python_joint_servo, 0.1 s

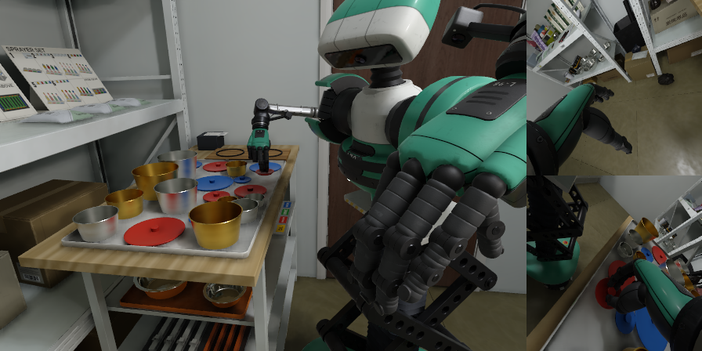R joints 117 136 -102 123 116 -90 -77, 216 -439 65, -1 0 -100, 38 92 -1, 13, tips 15 32 124, 23 60 125, 7 61 125, -10 40 62, -21 39 56. L joints -14 69 72 120 86 -103 11, 349 459 269, 0 0 -100, -100 0 0, 96, tips 15 12 123, 21 -106 124, 4 -106 125, -13 -107 122, -28 -104 102. Torso joints 210. Base. Camera 528 629 414, -26 -91 -32, -96 29 -4
right.servo_j([2.043, 2.366, -1.775, 2.151, 2.024, -1.571, -1.335])
right.gripper.move(0.013)
right.move_thumb(0.015, 0.032, 0.124)
right.move_index(0.023, 0.060, 0.125)
right.move_middle(0.007, 0.061, 0.125)
right.move_ring(-0.010, 0.040, 0.062)
right.move_little(-0.021, 0.039, 0.056)
left.servo_j([-0.249, 1.212, 1.260, 2.097, 1.505, -1.805, 0.186])
left.gripper.move(0.096)
left.move_thumb(0.015, 0.012, 0.123)
left.move_index(0.021, -0.106, 0.124)
left.move_middle(0.004, -0.106, 0.125)
left.move_ring(-0.013, -0.107, 0.122)
left.move_little(-0.028, -0.104, 0.102)
torso.move(0.210)
base.move(0.000, 0.000, 0.000)

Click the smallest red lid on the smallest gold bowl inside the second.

right.servo_j([2.081, 2.260, -1.768, 2.217, 2.034, -1.512, -1.150])
right.gripper.move(0.000)
right.move_thumb(0.016, 0.045, 0.121)
right.move_index(0.022, 0.054, 0.123)
right.move_middle(0.006, 0.055, 0.122)
right.move_ring(-0.010, 0.040, 0.059)
right.move_little(-0.021, 0.039, 0.054)
left.servo_j([-0.250, 1.212, 1.259, 2.097, 1.505, -1.804, 0.187])
